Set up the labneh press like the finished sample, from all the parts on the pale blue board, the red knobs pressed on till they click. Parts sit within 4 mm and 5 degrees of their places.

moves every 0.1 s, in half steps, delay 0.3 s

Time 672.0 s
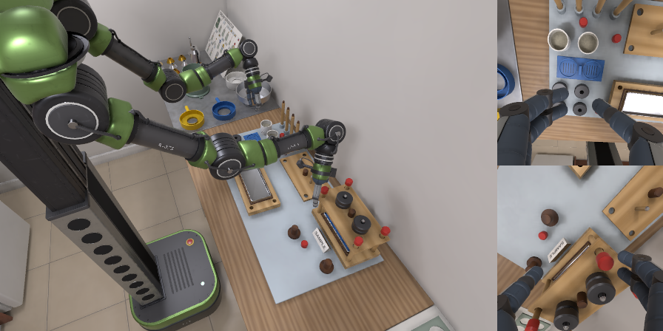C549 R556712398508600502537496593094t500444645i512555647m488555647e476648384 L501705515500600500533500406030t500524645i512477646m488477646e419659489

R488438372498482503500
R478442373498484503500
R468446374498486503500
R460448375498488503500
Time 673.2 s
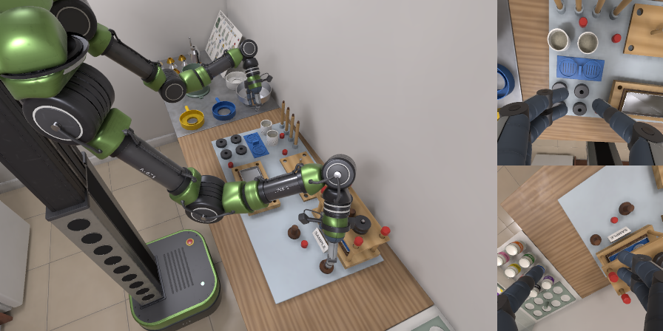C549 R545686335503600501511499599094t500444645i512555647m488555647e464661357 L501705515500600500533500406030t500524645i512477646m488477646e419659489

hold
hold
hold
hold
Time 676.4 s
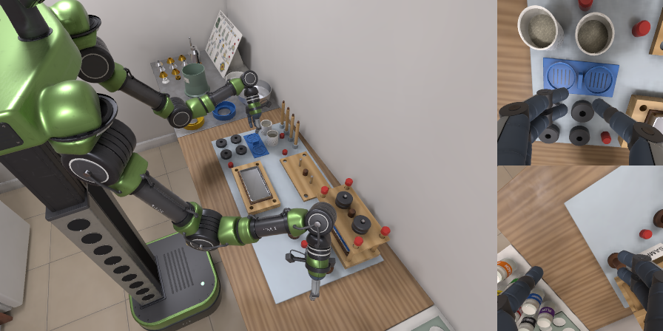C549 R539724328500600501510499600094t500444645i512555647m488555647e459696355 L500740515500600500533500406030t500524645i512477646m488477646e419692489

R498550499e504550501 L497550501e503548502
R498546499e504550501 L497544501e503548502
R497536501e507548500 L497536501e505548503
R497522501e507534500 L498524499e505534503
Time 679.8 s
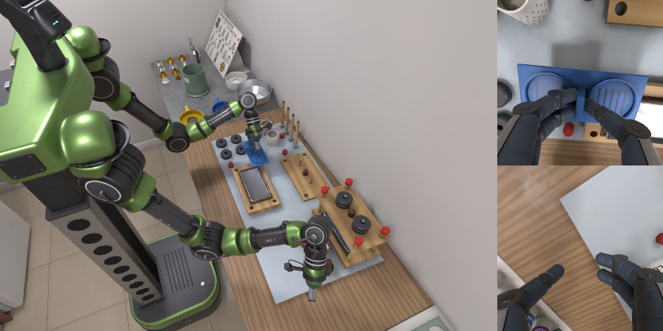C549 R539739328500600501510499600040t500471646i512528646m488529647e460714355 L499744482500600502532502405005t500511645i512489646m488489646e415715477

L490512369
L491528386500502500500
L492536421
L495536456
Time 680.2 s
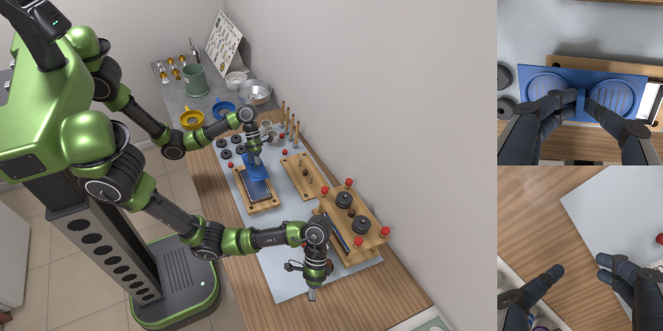C549 R539739328500600501510499600040t500471646i512528646m488529647e460714355 L498742458499600504531504405005t500511645i512489646m488489646e413717468

L497524483
hold
hold
hold
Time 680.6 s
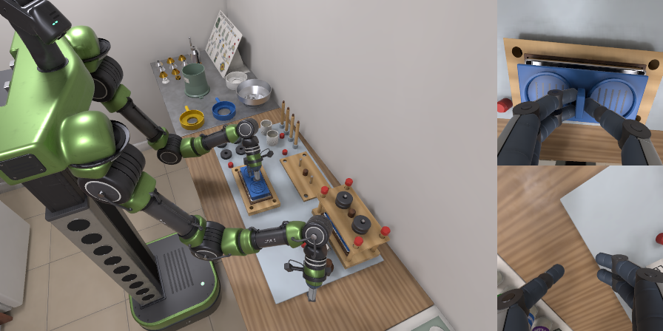C549 R539739328501600501510499600040t500471646i512528646m488529647e460714355 L498748445499600504530504405005t500511645i512489646m488489646e411718462

hold
L499502502498500499500
L501506503
L501512503498500499500
L499514502
L497518501
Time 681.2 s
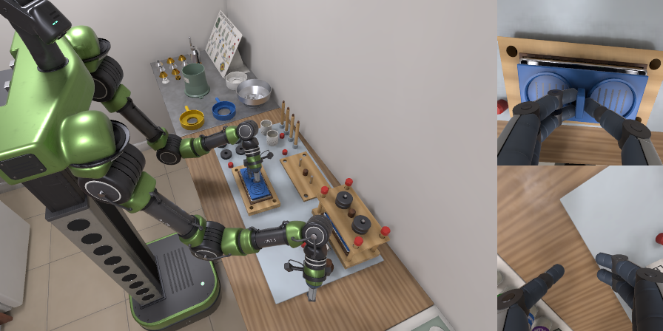C549 R539739328501600501510499600040t500471646i512528646m488529647e460714355 L498749445499600503530503405005t500511645i512489646m488489646e410718462

L496520502
L497518501
L497514501
hold
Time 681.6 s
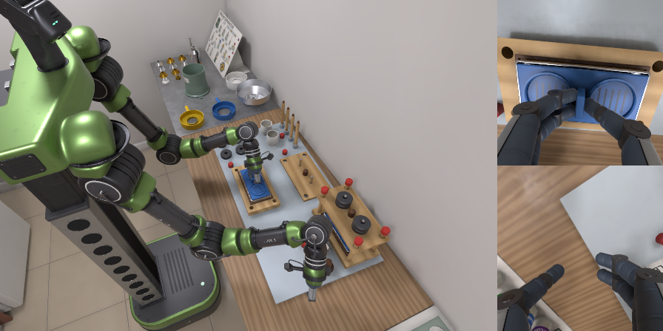C549 R539739328501600501510499600040t500471646i512528646m488529647e460714355 L498752445500600503530503405005t500511645i512489646m488489646e409719462

hold
hold
Lt500494498i500505498m500505498
L497498501t500501500i500501500m500501500
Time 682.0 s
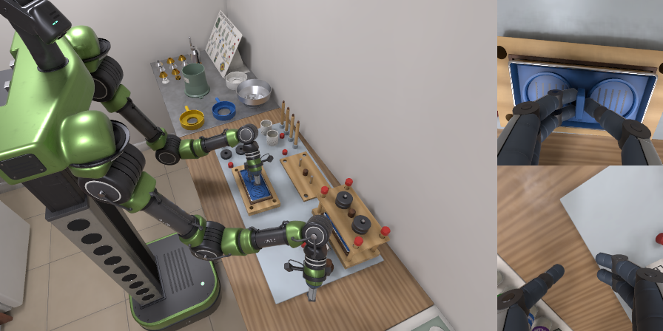C549 R539739328501600501510499600040t500471646i512528646m488529647e460714355 L498754445500600503530503405005t500511645i512489646m488489646e409719462

Lt500502500i500498500m500498500
L497494501t500503500i500497500m500497500
L497478501t500503500i500496500m500496500
L499458504t500508500i500492500m500492500
L502438518498494499500t500516500i500484500m500484500
L505432539500490500500t500522500i500478500m500478500
L512438573500484500500t500526500i500474500m500474500
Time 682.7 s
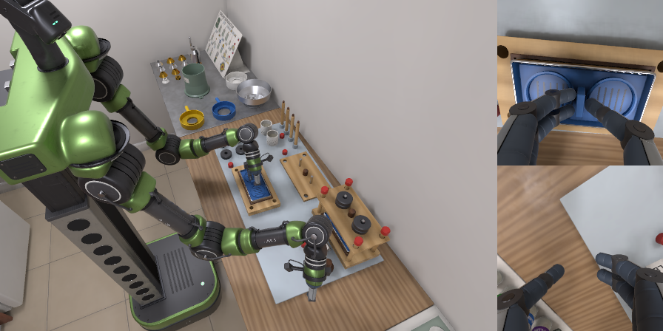C549 R539739328500600501510499600040t500471646i512528646m488529647e460714355 L498753445499600503530503405013t500515645i512485646m488486646e409719462

L518448600500482500500t500520500i500480500m500479500
L520462619498482499500i500487500m500487500
L522472627498482499500
L521480631500482500500
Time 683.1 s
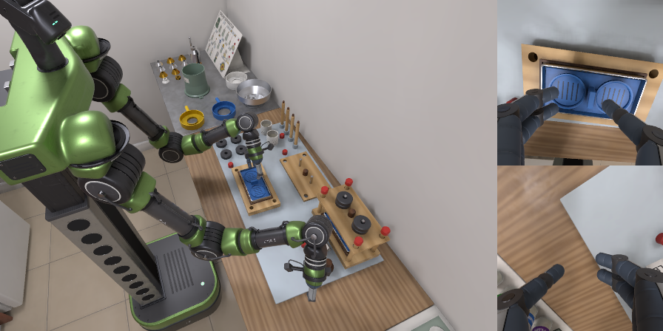C549 R539739328501600501510499600040t500471646i512528646m488529647e460714355 L499743451500600502534502406054t500536645i512465647m488465647e412717464

L521484631500482500500
L521490631501484498500
L522494630501484498500
L522496630501484498500
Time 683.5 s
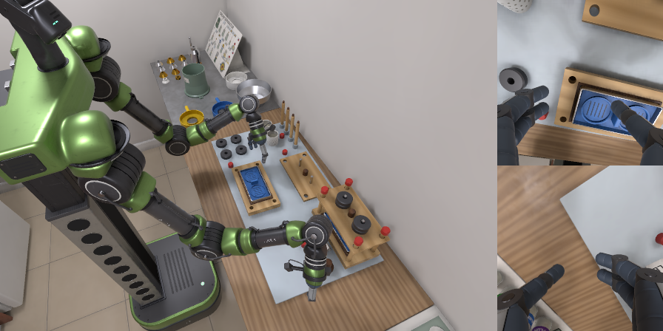C549 R539739328501600501510499600040t500471646i512528646m488529647e460714355 L503737474500600501546501411078t500548645i512453647m488453647e417715472

L522498630500484500500
L521502631500484500500
L521506631500484500500
L521512629501484498500
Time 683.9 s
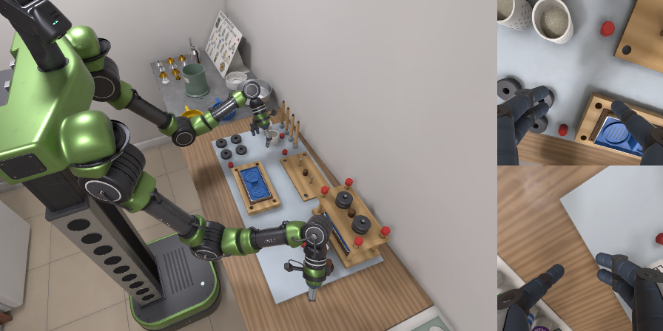C549 R539739328501600501510499600040t500471646i512528646m488529647e460714355 L508737496500600501554501416079t500548645i512453647m488453647e421710481

L521516629499484497500
L521526624499482497500
L519534616501482498500
L512542587501486498500
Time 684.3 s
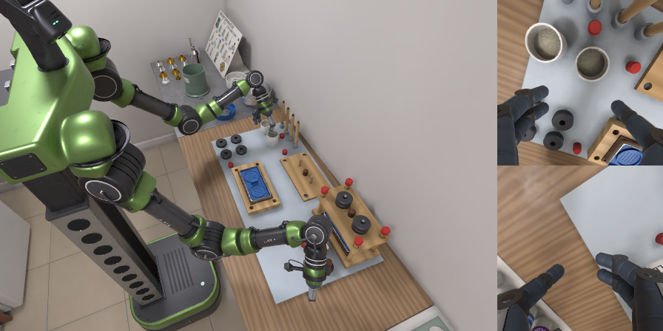C549 R539739328501600501510499600040t500471646i512528646m488529647e460714355 L512738518500600500562501421079t500548645i512453647m488453647e426704491

L507542555501490498500
L501530527
hold
hold
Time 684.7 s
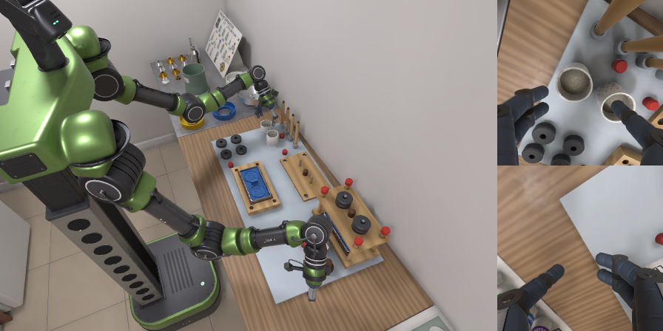C549 R539739328501600501510499600040t500471646i512528646m488529647e460714355 L515744536500600500569500427079t500548645i512453647m488453647e430695501

hold
hold
L498508499t500495500i500505500m500505500
L497518498
L497534498t500495500
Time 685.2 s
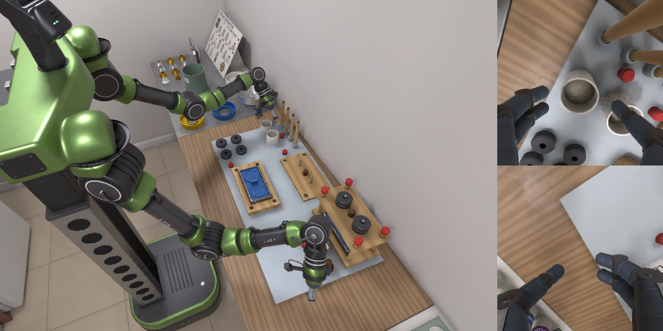C549 R539739328501600501510499600040t500471646i512528646m488529647e460714355 L515747539500600500570500428079t500548645i512453647m488453647e431694503

L497542498t500495500i500505500m500505500
L497540501t500495500i500505500m500505500
L497530501t500495500i500505500m500505500
L497518501t500495500i500505500m500505500
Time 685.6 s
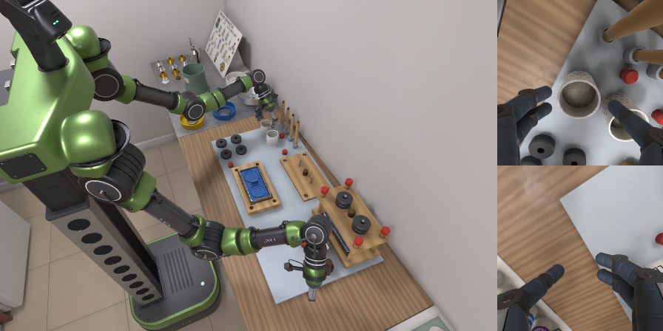C549 R539739328501600501510499600040t500471646i512528646m488529647e460714355 L515751538500600500570500428069t500543645i512457647m488457647e431694503

Lt500495500i500505500m500505500
Lt500495500i500505500m500505500
L498498499t500495500i500505500m500505500
Lt500499500i500501500m500501500
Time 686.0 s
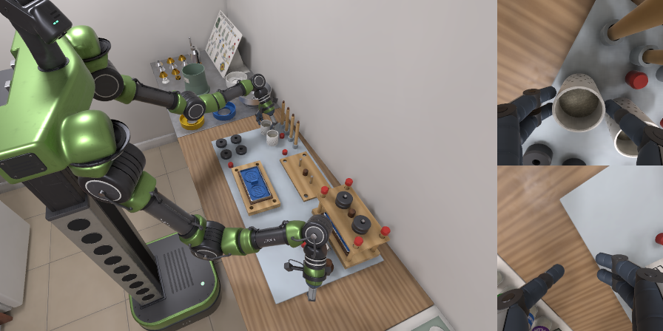C549 R539739328501600501510499600040t500471646i512528646m488529647e460714355 L515756539500600500570500428059t500538645i512462647m488462647e431694503

L498494499t500495499i500503499m500504499
L494478498500498500500t500491499i500507499m500507499
L487456494500496500500t500488497i500509498m500509498
L468434476500492500500t500489498
L448420451502488501500t500489498i500510499m500510499
L436424422502488501500
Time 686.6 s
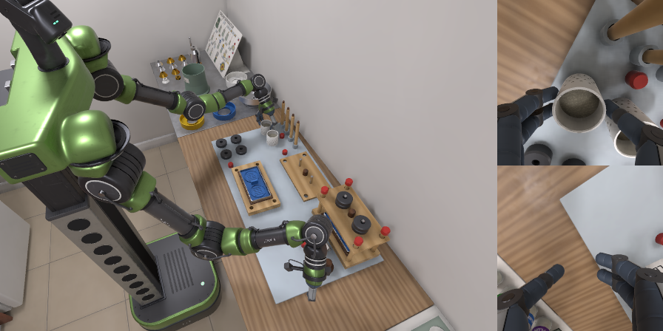C549 R539739328501600501510499600040t500471646i512528646m488529647e460714355 L515756539500600500570500428053t500535645i512465647m488465647e431694503

L437436399502488501500
L449452380499490502500
L462466372
L474476365
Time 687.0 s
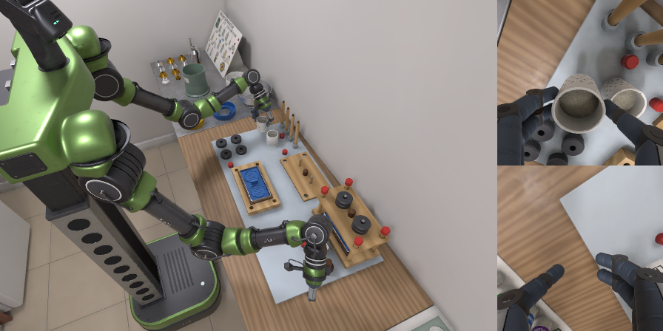C549 R539739328501600500510499600040t500471646i512528646m488529647e460714355 L509744532500600501574500433052t500534645i512466647m488465647e424703497

L480482363
L486486361
L488488363500502500500
L489494361500504500500
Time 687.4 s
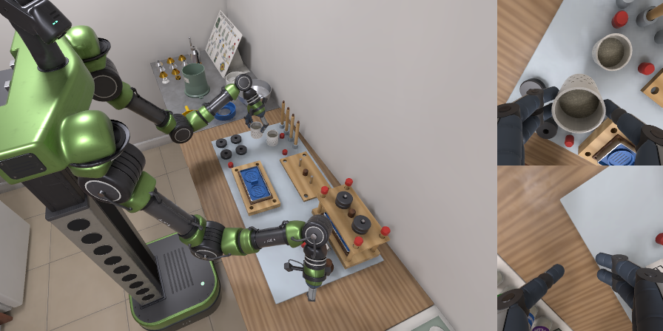C549 R539739328500600501510499600040t500471646i512528646m488529647e460714355 L502737511500600501577501436052t500534645i512466647m488465647e416712485

L488498363500506500500
L485502363499508502500
L480510367499510502500
L475520378497510501500
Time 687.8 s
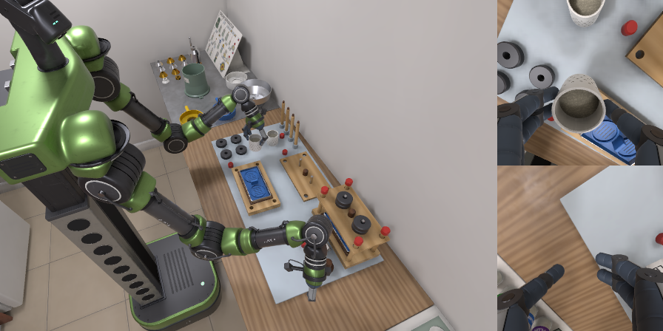C549 R539739328501600501510499600040t500471646i512528646m488529647e460714355 L500736491500600501577501436052t500534645i512466647m488465647e412717475

L473530396498510499500
L477534430498508499500
L485532461
L491522485
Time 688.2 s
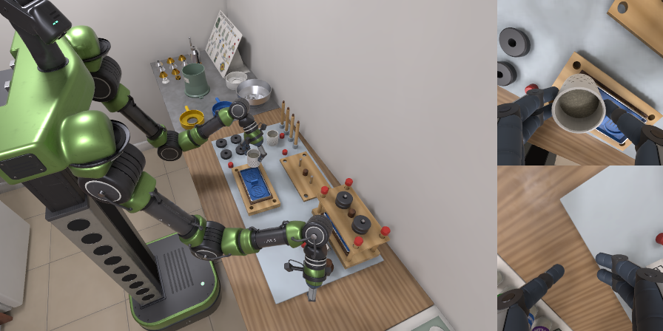C549 R539739328500600501510499600040t500471646i512528646m488529647e460714355 L497737465499600502573502432052t500534645i512466647m488465647e408719467

L496512495500502500500
hold
hold
hold
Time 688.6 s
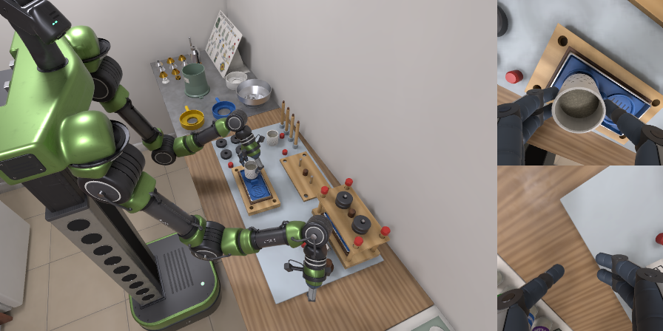C549 R539739328501600501510499600040t500471646i512528646m488529647e460714355 L495742455500600501571501429052t500534645i512466647m488465647e403721464

L499504502
L499512504497500501500
L498516503
L498516503
L497510501
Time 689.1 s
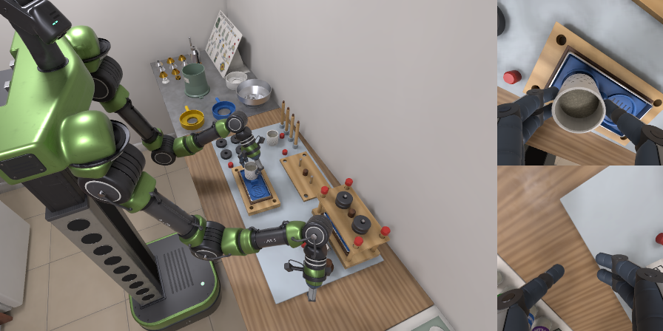C549 R539739328501600501510499600040t500471646i512528646m488529647e460714355 L495744455499600501570501429052t500534645i512466647m488465647e403721464

hold
L497500501
hold
hold
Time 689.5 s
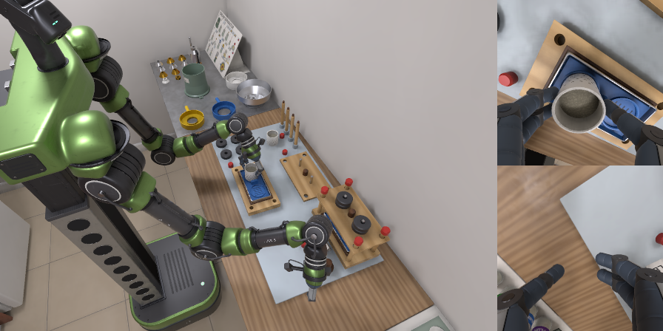C549 R539739328501600501510499600040t500471646i512528646m488529647e460714355 L495747455499600500570501429052t500534645i512466647m488465647e402721464

hold
hold
L498500503
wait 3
Lt500492499i500507499m500508499
L497498501t500497500i500502500m500503500
Lt500501500i500499500m500499500
L497494501t500502500i500498500m500498500
L499478502t500503500i500497500m500497500
L501458503t500504500i500496500m500496500
L502438511500496500500t500512500i500488500m500489500
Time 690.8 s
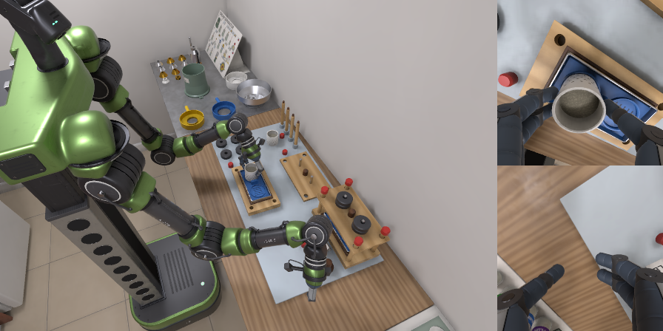C549 R539739328501600501510499600040t500471646i512528646m488529647e460714355 L495747455499600500570501429054t500535645i512465647m488464647e402721464

L508430524500492500500
L521438555500488500500
L535454585500484500500i500497499
L544474608500482500500
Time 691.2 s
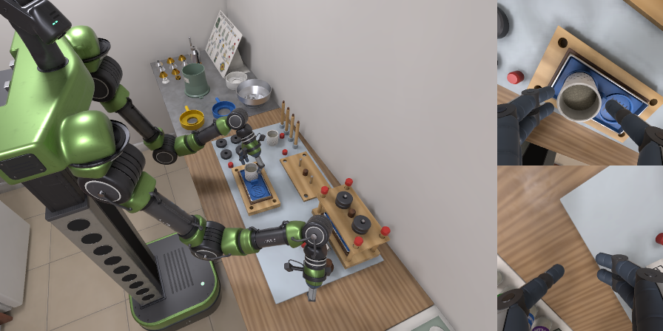C549 R539739328501600501510499600040t500471646i512528646m488529647e460714355 L495740456499600500571501429069t500544646i512457647m488457647e404721465

L547488617500482500500
L548500620501482498500
L549506621501482498500
L548514620501484498500
